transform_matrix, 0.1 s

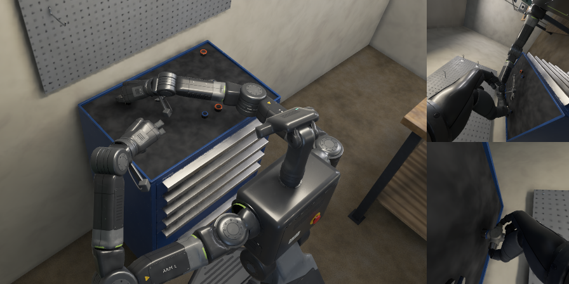R 736 55 45, 69 -23 -68, 30 96 -2, 41, tips 13 12 124, 15 91 126, 6 45 63, -10 43 56, -22 41 51. L 368 240 275, 48 -37 -79, 4 92 -40, 52, tips 15 -14 124, 24 -80 125, 6 -81 125, -10 -40 67, -22 -39 60. Base. Camera -267 703 1248, 41 -48 -78, -68 -73 10
right matrix: -0.656 0.296 0.694 0.736 0.190 0.955 -0.227 0.055 -0.730 -0.017 -0.683 0.045; gripper: 0.041; thumb: 0.013 0.012 0.124; index: 0.015 0.091 0.126; middle: 0.006 0.045 0.063; ring: -0.010 0.043 0.056; little: -0.022 0.041 0.051
left matrix: -0.875 0.036 0.484 0.368 -0.165 0.916 -0.367 0.240 -0.456 -0.400 -0.795 0.275; gripper: 0.052; thumb: 0.015 -0.014 0.124; index: 0.024 -0.080 0.125; middle: 0.006 -0.081 0.125; ring: -0.010 -0.040 0.067; little: -0.022 -0.039 0.060
base: 0.000 0.000 0.000

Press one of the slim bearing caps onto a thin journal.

right matrix: -0.661 0.296 0.689 0.735 0.189 0.955 -0.229 0.055 -0.726 -0.021 -0.688 0.029; gripper: 0.026; thumb: 0.018 0.056 0.111; index: 0.019 0.046 0.118; middle: 0.006 0.045 0.062; ring: -0.010 0.044 0.056; little: -0.021 0.041 0.051
left matrix: -0.875 0.036 0.483 0.368 -0.165 0.916 -0.367 0.240 -0.455 -0.401 -0.795 0.275; thumb: 0.015 -0.013 0.124; little: -0.021 -0.039 0.060
